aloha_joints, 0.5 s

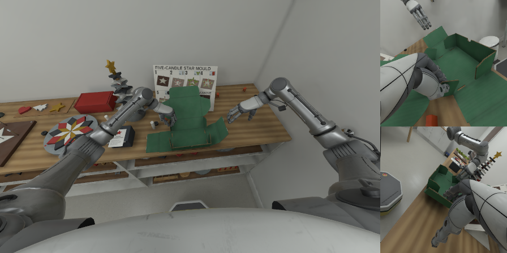R joints 26 55 -18 102 98 -84 -60, 556 -320 141, 0 8 -100, -4 100 8, 104, tips 9 -10 133, 25 113 135, 7 112 136, -12 113 131. L joints 41 29 -36 87 82 -81 -47, 608 84 74, -14 -5 -99, 5 100 -6, 0, tips 18 -46 132, 21 -60 134, 6 -59 134, -12 -59 132. Torso joints 842. Base. Head -4 53. Camera 130 -7 692, 59 -4 -81, -8 -100 0
[0.722, 0.498, -0.633, 1.510, 1.438, -1.409, -0.817, 0.00, 0.018, -0.046, 0.132, 0.021, -0.060, 0.134, 0.006, -0.059, 0.134, -0.012, -0.059, 0.132, 0.449, 0.954, -0.314, 1.777, 1.713, -1.472, -1.056, 1.00, 0.009, -0.010, 0.133, 0.025, 0.113, 0.135, 0.007, 0.112, 0.136, -0.012, 0.113, 0.131, 0.842, 0.000, 0.000, 0.000, -0.076, 0.932]

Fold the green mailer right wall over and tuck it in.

[0.609, 0.548, -0.664, 1.759, 1.227, -1.284, -0.771, 0.00, 0.020, -0.074, 0.117, 0.021, -0.039, 0.125, 0.006, -0.052, 0.130, -0.011, -0.052, 0.129, 0.449, 0.954, -0.314, 1.778, 1.714, -1.472, -1.055, 1.00, 0.009, -0.010, 0.133, 0.025, 0.113, 0.135, 0.006, 0.112, 0.136, -0.011, 0.114, 0.131, 0.842, 0.000, 0.000, 0.000, -0.074, 0.931]
